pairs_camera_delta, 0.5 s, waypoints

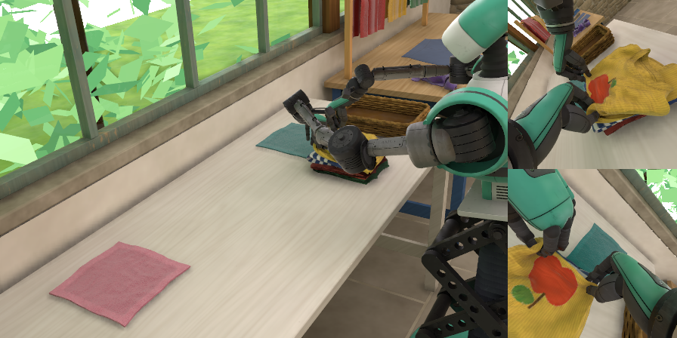R 287 -130 1962, 14 90 41, -83 -13 55, 2, tips 11 36 125, 21 52 126, 3 54 127, -13 48 122, -28 49 110. L 213 -80 1868, 11 86 50, -51 48 -71, 0, tips 18 -44 121, 20 -60 125, 4 -57 125, -12 -53 122, -28 -54 110. Base. Camera 880, -7 -89 -45

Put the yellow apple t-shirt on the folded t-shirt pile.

R: position x=-1 y=+16 z=+10 grip=-2 thumb thumb_x=+8 thumb_y=+33 thumb_z=-15 index index_x=-2 index_y=-19 index_z=-9 middle middle_x=+2 middle_y=-11 middle_z=-6 ring ring_x=+0 ring_y=-1 ring_z=+0 little little_x=+0 little_y=+0 little_z=+0 | L: position x=-1 y=+15 z=+9 thumb thumb_x=+1 thumb_y=-19 thumb_z=-9 index index_x=+0 index_y=+17 index_z=-7 middle middle_x=+0 middle_y=+8 middle_z=-4 ring ring_x=+0 ring_y=-1 ring_z=+0 little little_x=+0 little_y=+0 little_z=+0 | base forward=+0 left=+0 turn_left=+0.0
